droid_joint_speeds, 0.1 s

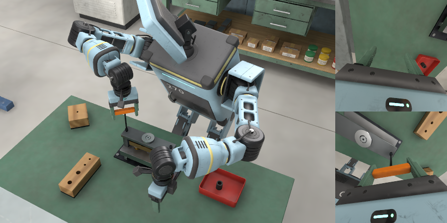R joints 150 28 -102 111 118 -85 27, 417 -88 238, 0 -1 -100, 79 -62 1, 83. L joints 126 34 -88 71 -86 98 -44, 615 256 185, 0 0 -100, -99 -17 0, 78. Torso joints 394. Base. Camera 1128 655 1212, -58 -43 -69, -60 80 0

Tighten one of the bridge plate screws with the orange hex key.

[0.25, -0.09, -0.29, -0.04, 0.20, 0.19, 1.82, 0.33, 0.01, 0.00, 0.00, 0.00, 0.00, 0.00, 0.00, 0.29, -0.003, 0.000, 0.000, 0.00]
